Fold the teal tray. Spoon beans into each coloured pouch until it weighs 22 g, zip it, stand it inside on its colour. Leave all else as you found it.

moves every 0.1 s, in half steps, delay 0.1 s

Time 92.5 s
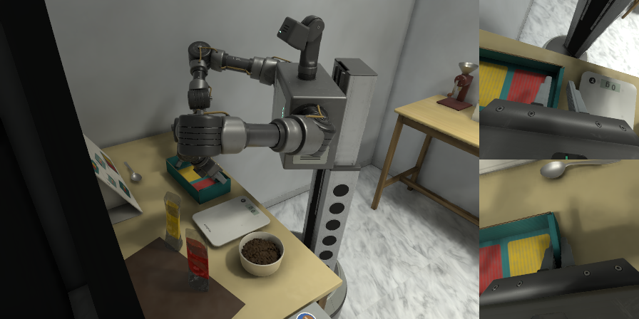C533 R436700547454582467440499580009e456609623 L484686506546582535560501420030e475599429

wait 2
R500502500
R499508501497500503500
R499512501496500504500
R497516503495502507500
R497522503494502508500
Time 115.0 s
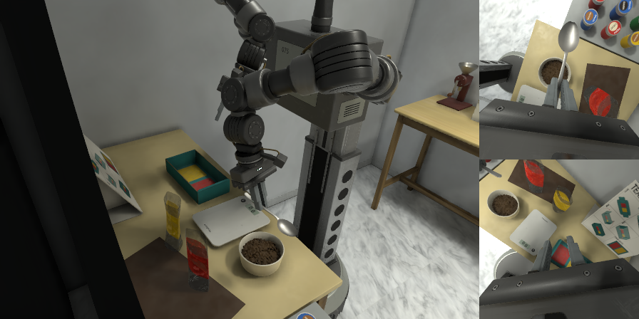C533 R488620485463584461407464510030e475520537 L517647420524596487429508430008e545549409

B501499561
B501499549
R496500504 B500499536
L497498503 B500499520
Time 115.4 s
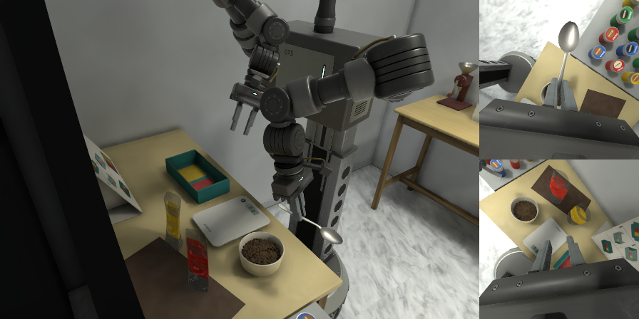C533 R499620471470584455407464494030e478520520 L539647412526596491441508420008e569549406

hold
L494498503
R497500503 L496500501
hold
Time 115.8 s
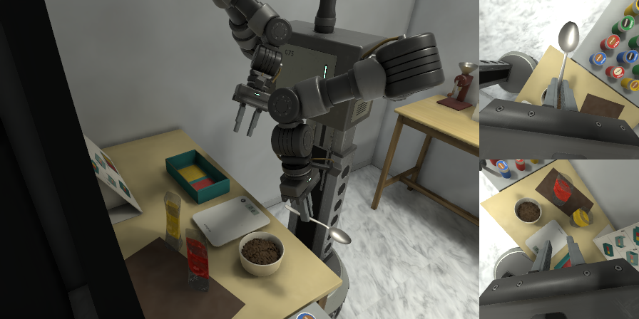C533 R501620470471584454407464492030e479520517 L541647412526596491443508418008e574549406

hold
hold
hold
hold
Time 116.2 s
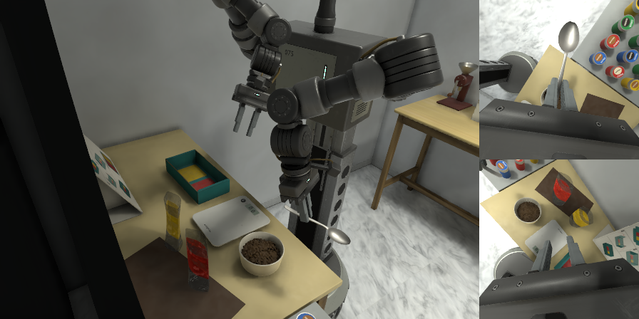C533 R501620470471584454407464492030e479520517 L541647412526596491443508418008e574549406

hold
R476496497492522497500 L498500504507526499500 B500500500
R454494494482546492500 L497498508514552495500
R434490493474566489500 L495498510519570494500
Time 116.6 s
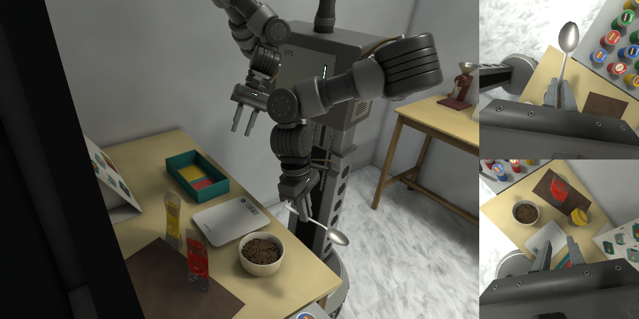C533 R498620470468583454406465502030e479520517 L541647412526596491435511425008e574549406

R425486495472574487500 L494496508520576495500
R422484501472576487500e512486508 L494496508522578494500e497486508
R422482503471576489500e525474513 L495494507522580494500e494484511
R426480505471576489500e521478511 L495494507520580492500e492484510
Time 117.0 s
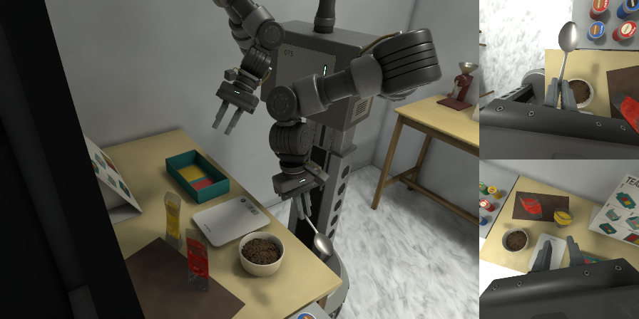C533 R483617469454578459417478552030e479520518 L540647414526596492407522469008e573547407

R430480509469576487500e505490506 L498494507522578494500e497488508
R433484512469576487500e496500504 L497494506522580494500
R437486514471576489500 L494494503520580492500
R447486516471576489500e508492503 L496492501520578492500
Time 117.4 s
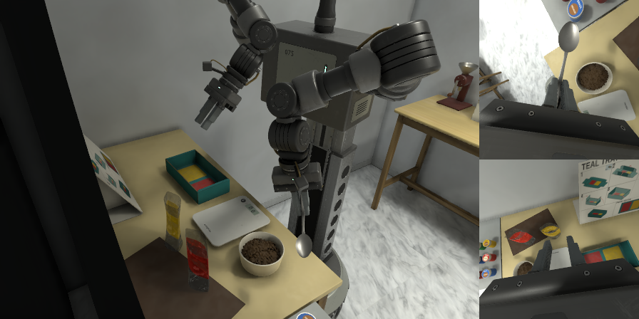C533 R469614471441576471454499589030e481517520 L540646415525596492407526525008e572544409

R454488518471576489500e514488503 L497492503520578492500
R462490521469576487500e508494503 L499492501520580492500
R475496523471574486500 L500492500519580494500
R483500523472572487500 L497492497519578494500
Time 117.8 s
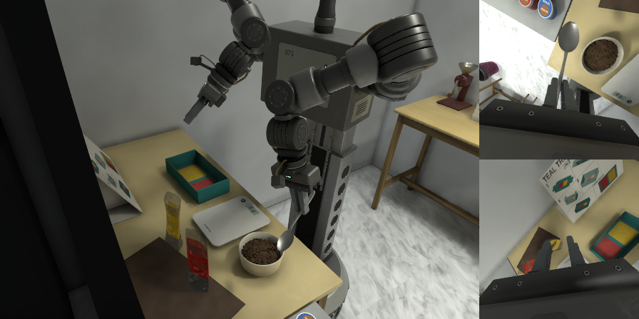C533 R461612474437577487505520598030e482516520 L539644415526596491436524573008e571542411

R491510519474568486500 L496492496519578491500
R493530498474554478500 L496492496519580491500e497500500
R490552474475538466500 L499492496519580491500e501500499
R485578451471530450500 L499494493517580492500
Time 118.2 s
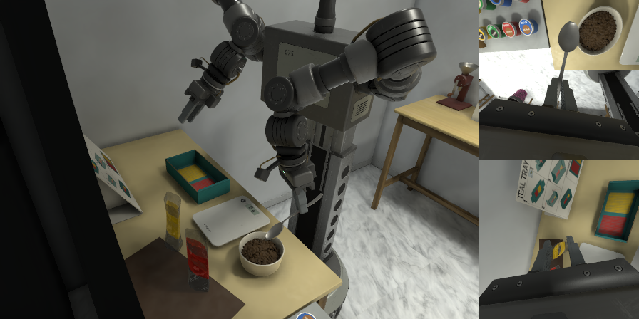C533 R459615476445584498548533581030e477519520 L538642415525596490485514598008e570540412

R486592437465528440500 L499494493517578492500
R487598426459528434500 L496492493517576492500
R491598419458528433500 L497494494516568491500
R498594415458524433500 L499496496509542495500
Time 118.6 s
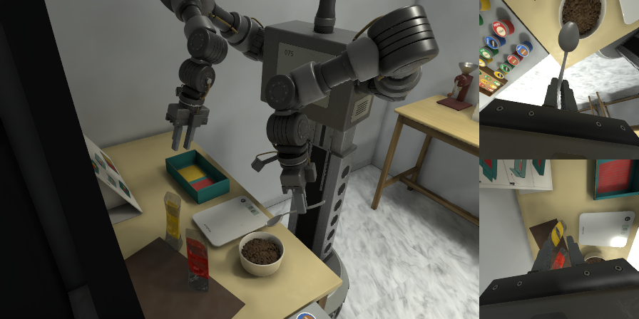C533 R456633463481597485575525562030e454534524 L538641413525596488537502593008e571539412

R503586417458522436500 L501498499504518499500
R503570429464518446500
R504552448471512459500
R504526469481506476500
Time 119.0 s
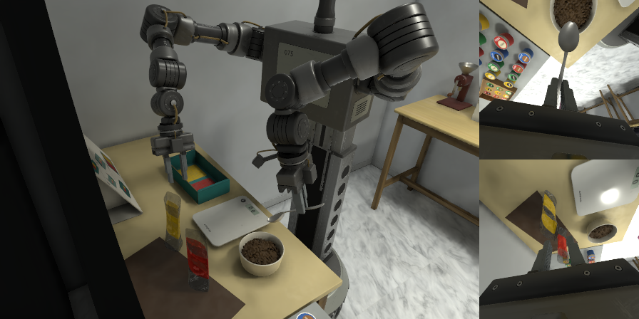C533 R456649448515591462589504546030e435560531 L538641413525596488549499587008e571538412

hold
hold
L501500499
hold
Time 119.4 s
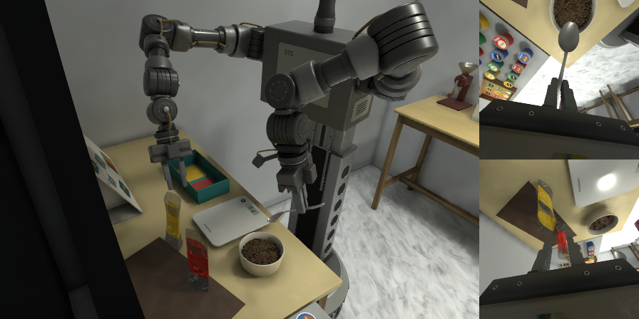C533 R456651446521588456590500544030e432567534 L538641413525596488549499587008e571538412

hold
hold
hold
hold
R503522500 L500500500
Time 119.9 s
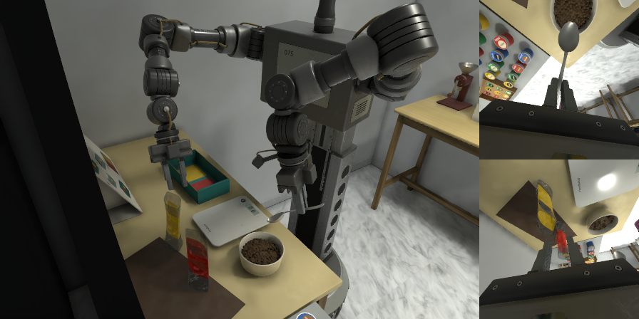C533 R456651446521587456590501544030e432567534 L538641413525596488549499587008e571539412

R500544500
R500560500500498500500e502532487
R499556499e502528490
R500548500e502532490
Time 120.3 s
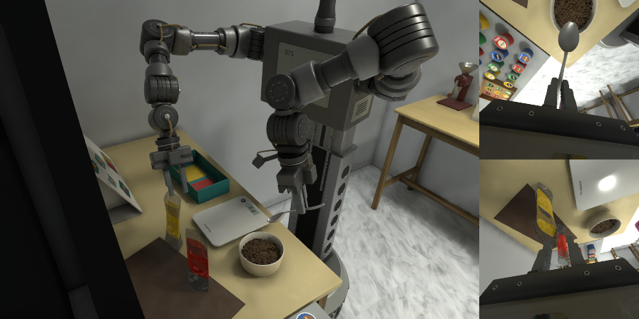C533 R457658446521588456590501545030e432572533 L538641412525596488549499587008e571539412

R501540501e500528494
R501522501e500514497
Re500508500
hold
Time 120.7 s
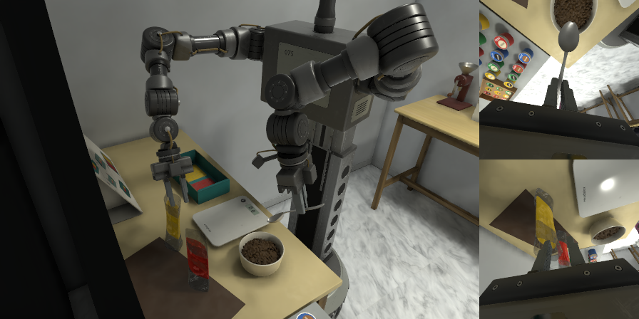C533 R457666446521587456589501545030e432577531 L538641412525596488549499587008e571539412

hold
hold
hold
hold
R500500500500500500470 L490512498500502503500
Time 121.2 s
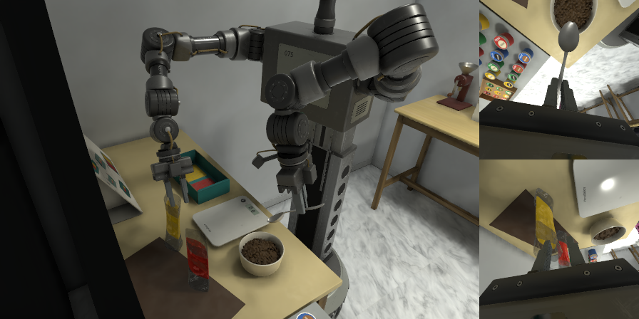C533 R457666446521587456589501545030e432577531 L538641412525596488549499587008e571539413

L483526499498504504500
L486548502500508503500e484546479
R500498500 L496562504500510503500
R500486500 L504560504500508500500
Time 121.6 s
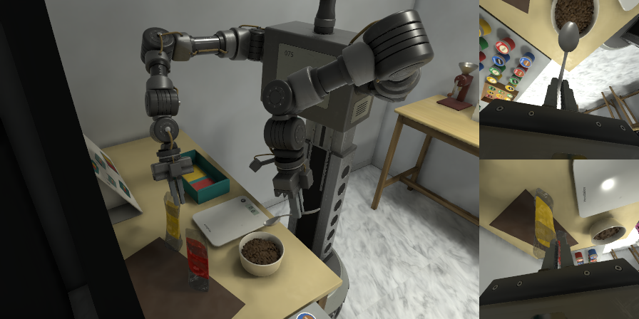C533 R457666446521587456589501545001e432577531 L536646412523596487551500586008e569543411

R501470499 L508546506501506499500
R500448500 L507522507
R503440503
R508448506500496500500
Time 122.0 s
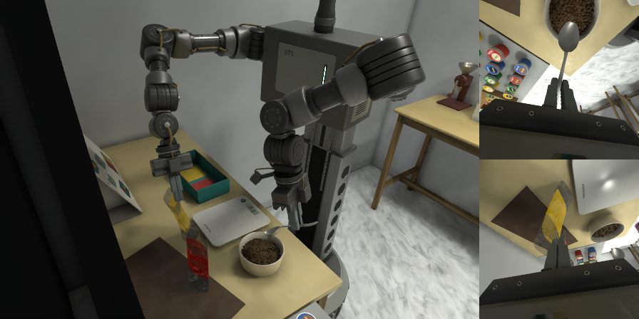C533 R457661446521587456589501545000e432573532 L537656413523596487555499584008e567550408

R518468511500490500500
R539486519500480500500
R558494531500472500500
R576500547501464499500e500484506
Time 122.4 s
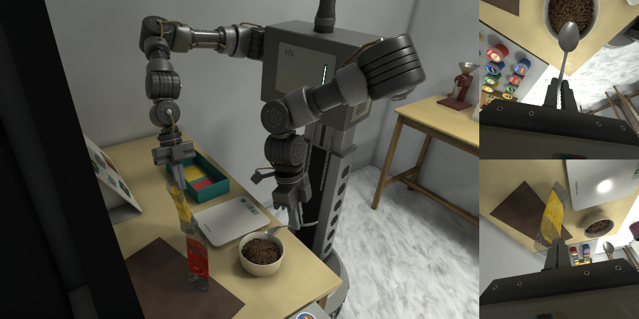C533 R460654448524587457586501551001e432568534 L537656414523596487555499584008e567550408

R584500559501458499500
R583500565500458500500
R576500566500460500500
R561500558500468500500
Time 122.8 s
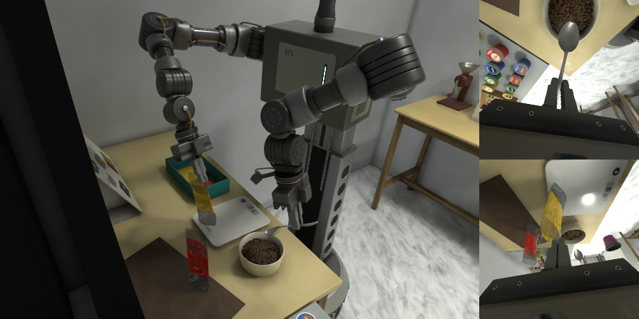C533 R476654458534587465570501571001e431566535 L537655414523596487555499584008e567550408

R545502546501476499500e500490506
R526512528501486499500
R512526513
R506534503500498500500
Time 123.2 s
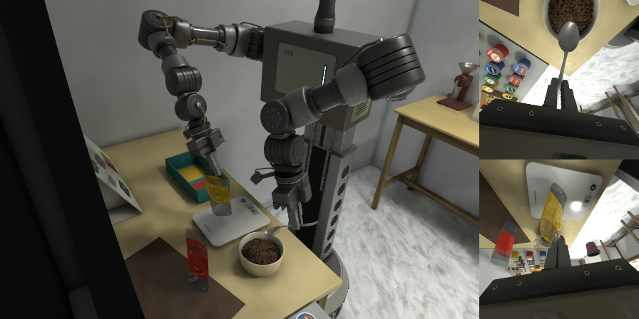C533 R485654468540588472557501582001e431565537 L537656414523596487555499584008e567551408

R501536501
R503530506
R507522510
R511512515
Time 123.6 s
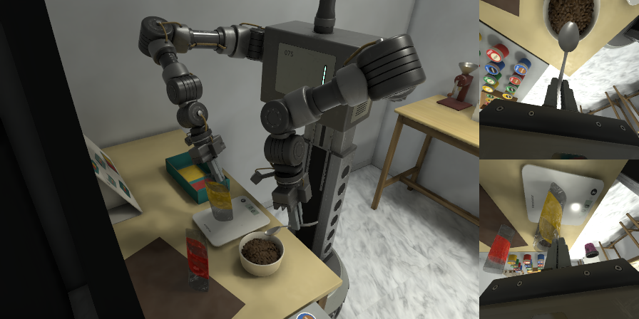C533 R486661468540587472556501583000e431570535 L537656414523596487555499584008e567551408

R512504516
R508500512
hold
hold
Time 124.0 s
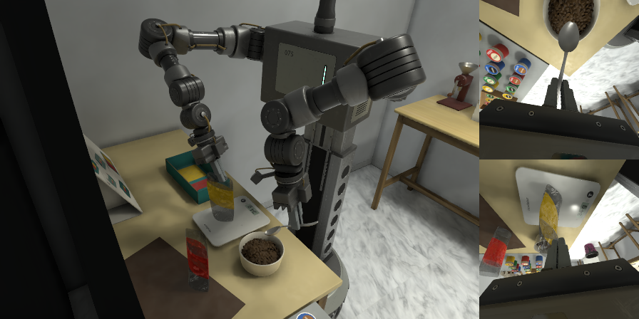C533 R488663471540587472556501583000e430571536 L537655414523596487555499584008e567551408

hold
hold
hold
hold
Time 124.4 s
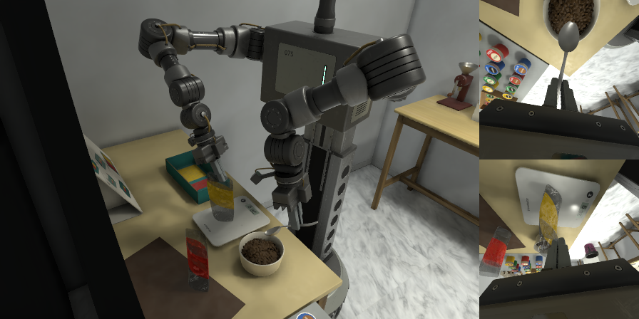C533 R488663471540587472556501583000e430571536 L537656414523596487555499584008e567551408

hold
hold
hold
hold
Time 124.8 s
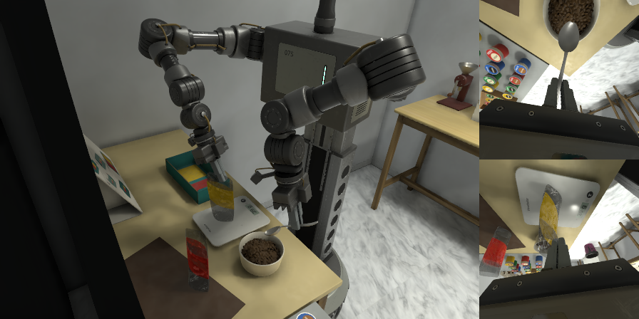C533 R488663471540587472556501583000e430571536 L537656414523596487555499584008e567551408

hold
hold
hold
hold
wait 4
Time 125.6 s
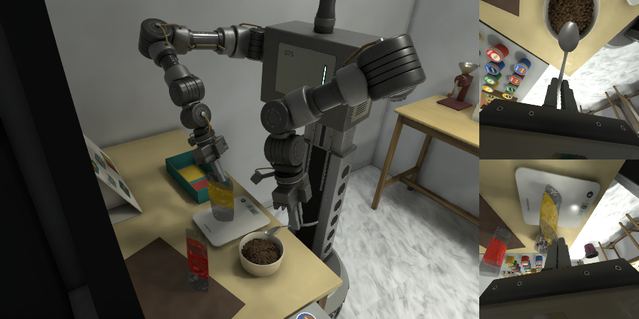C533 R488662471540587472556501583000e430571536 L537656414523596487555499584008e567551408

hold
hold
hold
hold
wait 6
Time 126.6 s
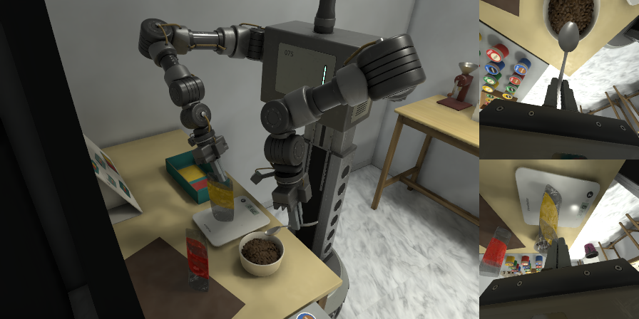C533 R488663471540587472556501583000e430571536 L537656414523596487555499584008e567551408

hold
hold
R500500500500500500530
hold
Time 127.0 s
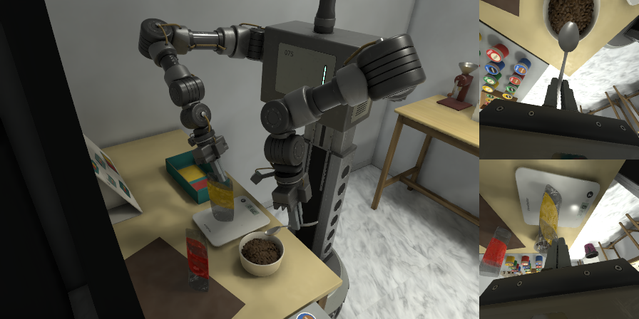C533 R488663471540587472556501583000e430571536 L537656414523596487555499584008e567551408

hold
hold
hold
hold
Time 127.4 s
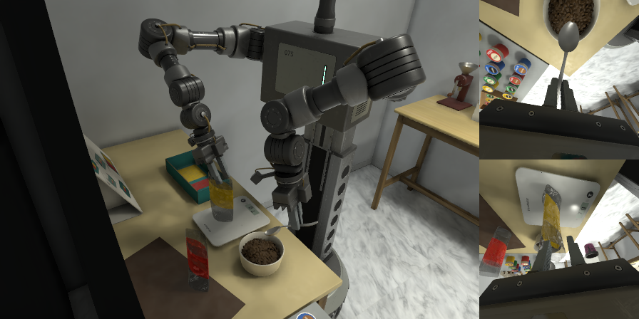C533 R488663471540587472556501583030e430571536 L537656414523596487555499584008e567551408

R500494500
R500478500
R499460501
R501446501
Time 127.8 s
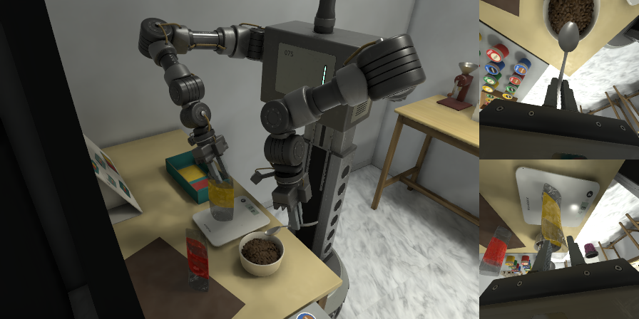C533 R488661471540587472556501583030e430570536 L537656414523596487555499584008e567551408

R501442501e505456509
R501446501e505456509
R500460500
R500478500
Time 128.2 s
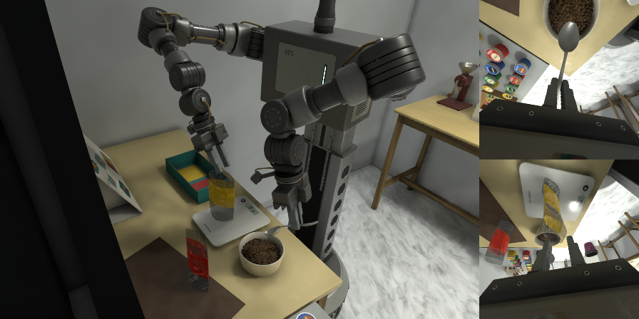C533 R488650471540588472556501583030e431562539 L537655414523596487555499584008e567550408

hold
hold
hold
R492496512502504493500 L513516505503496497500
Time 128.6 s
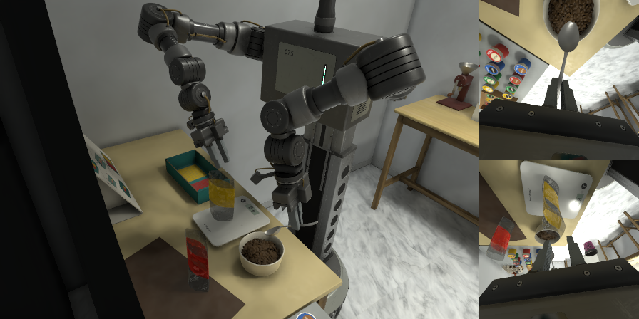C533 R488648471540588472556501583030e431560539 L537656414523596487555499584008e567550408

R485490528505506487500 L522532507504492496500
R474484545505510482500 L513540502500490497500
R469482558504512478500 L492532494496490501500
R470486557504512478500 L485520495496494501500
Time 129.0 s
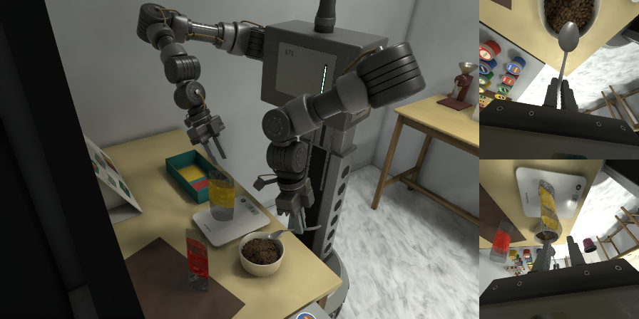C533 R485646476545585473559495581030e427561546 L540660414525596489551497586008e567554407

R479490546502508485500 L490506498
R492494524502504493500
R500498508
hold
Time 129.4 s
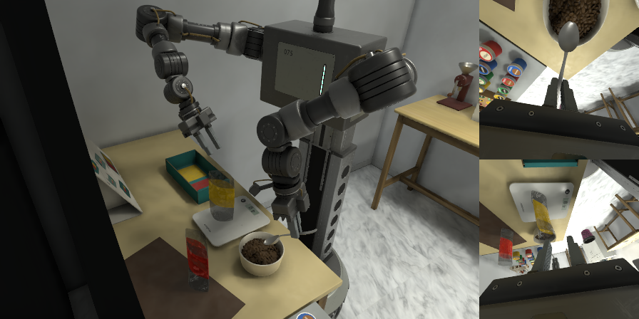C533 R480644485552580471563487577030e423564560 L537663414525596488549499587008e565557407

hold
hold
hold
hold
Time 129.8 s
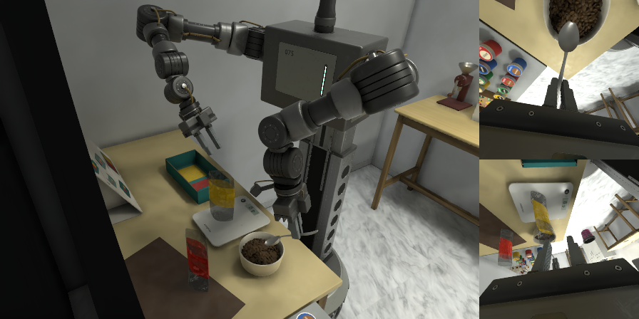C533 R481644485552580471563486577030e423564560 L538663413525596488549498587008e565557407

L501498501
R500500500
hold
hold
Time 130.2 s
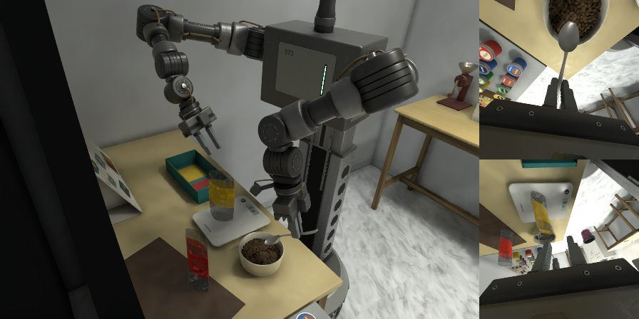C533 R481644485552580471563487577030e423564560 L538663413525596488549498587008e565556407

hold
hold
L504520499e502524493
Re501494501 L509542498e502548485
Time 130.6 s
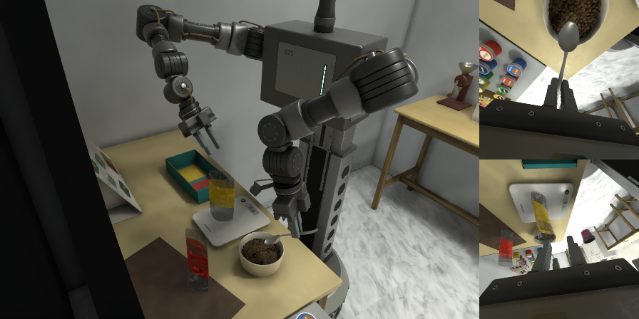C533 R480644485552580471563486577030e423564560 L538663414525596488549498587008e565556407

L511562498e499562484
L507562496
L501558501501500504500
L490546507503500506500
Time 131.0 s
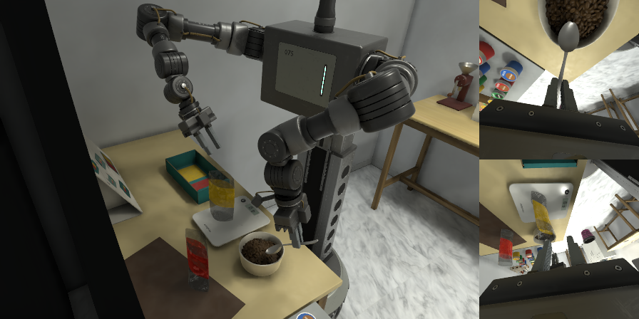C533 R480644485552580471563487577030e423564560 L539673413525596488549498587008e565566405

L485538511503500506500e502540493
L483536510504500507500e506546492
L481536512506500513500e523546484
L477534513512500519500e536546480
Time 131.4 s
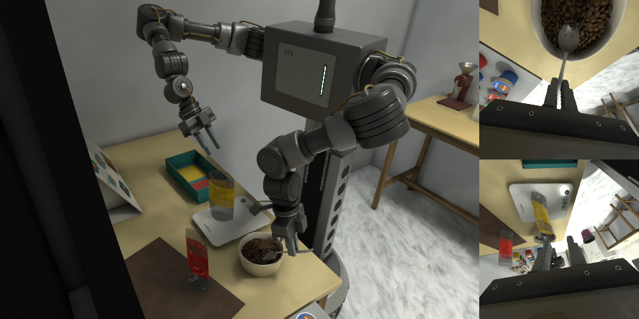C533 R480644485552580471563487577030e423564560 L537682415521597490549498587008e565575403

L477528516518500529500e570544467
L478520515522500539500
L488514508525500545500
L494504503526500547500
